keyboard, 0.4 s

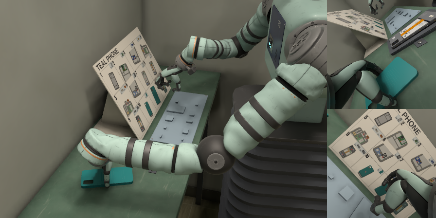R 25 600 1145, 1 100 1, -97 1 25, 19, tips 14 18 91, 14 61 91, 5 36 62. L -158 683 772, 0 100 0, 15 0 -99, 66, tips 13 1 104, 18 -77 105, 3 -78 105. Base. Camera 695, 1 51 86, 100 -1 0

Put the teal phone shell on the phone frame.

L> r3 x17 thumb 0 -10 -1 index 0 7 -1 middle 0 6 0
